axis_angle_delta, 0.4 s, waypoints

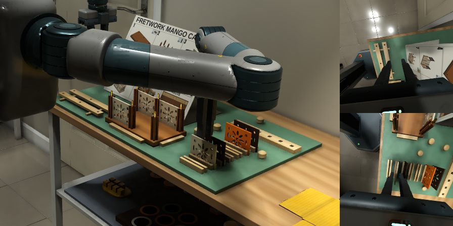R 450 -331 111, 0 0 -100, 100 0 0, 20. L 518 264 166, 0 0 -100, 100 -1 0, 38. Camera -596 -1293 747, 64 67 -38, 74 -67 5

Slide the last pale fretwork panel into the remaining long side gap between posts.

right position: 0.0 0.1 -3.6; rotation: 0.26 0.09 -0.96 0.5
left position: 0.0 0.0 0.0; rotation: -0.82 -0.37 -0.43 0.1
